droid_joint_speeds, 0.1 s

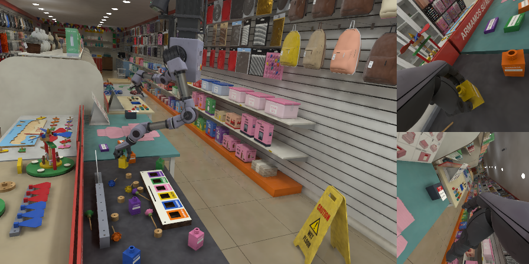R joints 40 38 49 158 69 -154, 542 -699 329, -35 -46 -82, 62 -77 16, 96, tips 15 -12 123, 26 105 124, 5 106 125, -16 106 122, -40 102 103. L joints -26 8 100 12 -37 -8, 306 302 83, 0 0 -100, -99 11 0, 39, tips 15 -19 124, 23 -73 125, 5 -73 125, -12 -41 57, -27 -39 53. Torso joints 696. Base. Camera -300 1752 745, 10 -95 -28, -99 -13 8

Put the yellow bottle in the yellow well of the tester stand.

[0.03, 0.00, -0.03, -0.01, -0.02, -0.01, 0.00, 0.000, 0.000, 0.000, 0.000, 0.000, 0.000, 0.000, 0.000, 0.000, 0.000, 0.000, 0.000, 0.000, 0.000, 0.000, -0.59, 0.71, 0.61, 1.34, -0.18, -1.41, 0.75, 0.000, 0.000, 0.000, 0.000, 0.000, 0.000, 0.000, 0.000, 0.000, 0.000, 0.000, 0.000, 0.000, 0.000, 0.000, 0.000, 0.000, 0.000, 0.00]
